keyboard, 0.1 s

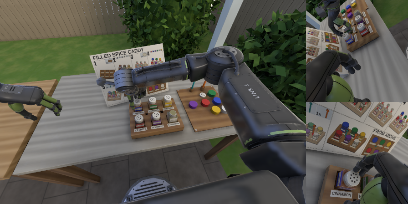R -88 451 379, -1 100 -9, 16 9 98, 60, tips 15 9 125, 24 84 126, 6 84 125, -10 40 66, -22 40 58. L -398 362 242, 0 100 -1, -94 0 -35, 61, tips 15 -9 125, 24 -85 126, 6 -85 125, -10 -40 66, -21 -39 60. Base. Head -11 50. Camera 572, 0 77 64, 100 0 0

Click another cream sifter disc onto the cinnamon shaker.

R> a1 f6 s1 x1
